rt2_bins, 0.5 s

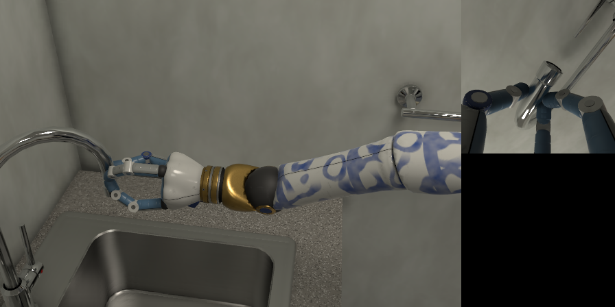R 676 483 1158, 70 72 0, -72 70 0, 15, tips 0 -21 146, 6 11 142, -6 12 142. Camera 9 716 1696, 66 -46 -59, -57 -82 -1

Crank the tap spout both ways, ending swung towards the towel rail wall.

0 175 125 129 129 127 189 255 128 128 128 128 128 128 128 128 128
